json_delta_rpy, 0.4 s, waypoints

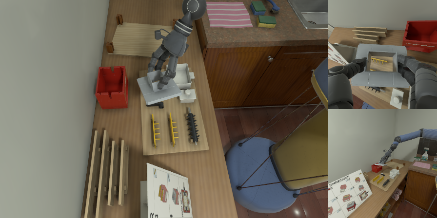R 757 -218 262, 48 38 -79, 18 -93 -33, 71, tips 0 -48 176, 15 45 178, -15 45 178. Base. Camera 802 262 843, -8 -50 -86, -99 12 2

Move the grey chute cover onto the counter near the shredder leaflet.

{"arm": {"position": {"x": -18.6, "y": 148.2, "z": 13.0}, "rotation": {"roll": 6.2, "pitch": 5.1, "yaw": 5.4}, "grip": 0.37, "thumb": {"thumb_x": 0.0, "thumb_y": 32.8, "thumb_z": -7.9}, "index": {"index_x": 0.0, "index_y": -26.7, "index_z": -5.8}, "middle": {"middle_x": 0.0, "middle_y": -26.6, "middle_z": -5.8}}}
